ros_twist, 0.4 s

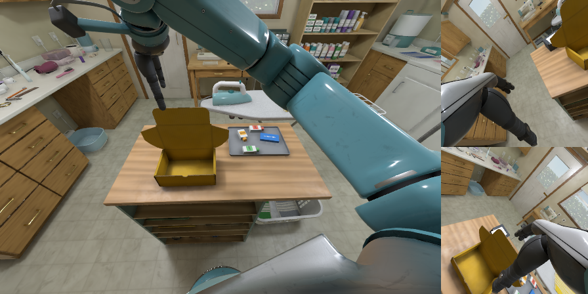R 503 -6 389, 0 0 -100, 100 0 0, 96, tips 15 -12 123, 21 106 124, 4 106 125. L 409 387 286, 0 0 -100, -100 0 0, 96, tips 15 12 123, 21 -106 124, 4 -106 125. Base. Head -20 46. Camera 130 -28 556, 65 -24 -72, -34 -94 0

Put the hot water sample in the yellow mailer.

right_twist: {linear: {x: 0.000, y: 0.000, z: 0.000}, angular: {x: 0.00, y: 0.00, z: 0.00}}
right_gripper: {position: 0.096}
right_thumb: {thumb_x: 0.000, thumb_y: 0.000, thumb_z: 0.000}
right_index: {index_x: 0.000, index_y: 0.000, index_z: 0.000}
right_middle: {middle_x: 0.000, middle_y: 0.000, middle_z: 0.000}
left_twist: {linear: {x: 0.000, y: 0.000, z: 0.000}, angular: {x: 0.00, y: 0.00, z: 0.00}}
left_gripper: {position: 0.096}
left_thumb: {thumb_x: 0.000, thumb_y: 0.000, thumb_z: 0.000}
left_index: {index_x: 0.000, index_y: 0.000, index_z: 0.000}
left_middle: {middle_x: 0.000, middle_y: 0.000, middle_z: 0.000}
cmd_vel: {linear: {x: 0.033, y: -0.188}, angular: {z: 0.304}}
head: {pan: 0.00, tilt: 0.00}
